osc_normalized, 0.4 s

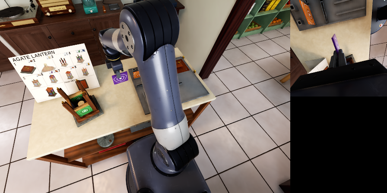R 522 112 219, 0 1 -100, -100 -9 0, 4. Base. Camera 8 131 757, 52 -18 -84, -33 -94 0

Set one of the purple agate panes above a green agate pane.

[-0.148, 0.475, 0.329, 0.015, -0.002, 0.086, 1.00, 0.000, 0.000, 0.000]
